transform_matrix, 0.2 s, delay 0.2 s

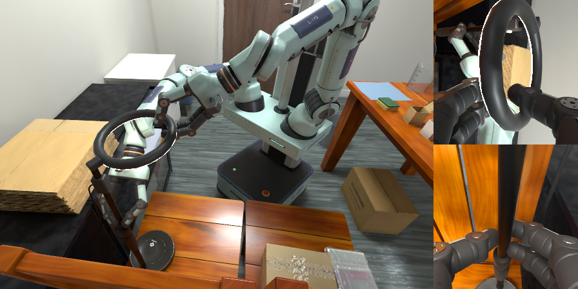R 941 108 804, 62 51 -59, 64 -77 0, 5, tips 0 -18 176, 15 7 176, -15 12 178. L 760 117 1052, 69 -46 -56, 49 -28 83, 7, tips 0 14 177, 15 -15 179, -15 -17 179. Camera 971 534 1372, -52 -55 -65, -74 68 1
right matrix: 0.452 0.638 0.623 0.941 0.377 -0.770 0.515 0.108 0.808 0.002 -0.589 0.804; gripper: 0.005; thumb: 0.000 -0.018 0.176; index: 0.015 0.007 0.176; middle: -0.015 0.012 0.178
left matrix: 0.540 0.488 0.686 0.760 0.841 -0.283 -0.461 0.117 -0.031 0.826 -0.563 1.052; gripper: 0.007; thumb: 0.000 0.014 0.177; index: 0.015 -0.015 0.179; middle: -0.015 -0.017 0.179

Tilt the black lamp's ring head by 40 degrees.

right matrix: 0.452 0.638 0.623 0.941 0.375 -0.770 0.516 0.106 0.809 0.000 -0.588 0.801; gripper: 0.000; thumb: 0.000 0.005 0.164; index: 0.015 -0.009 0.168; middle: -0.015 -0.010 0.168
left matrix: 0.536 0.546 0.643 0.774 0.841 -0.275 -0.467 0.118 -0.078 0.791 -0.607 1.097; gripper: 0.002; index: 0.015 -0.011 0.178; middle: -0.015 -0.011 0.176
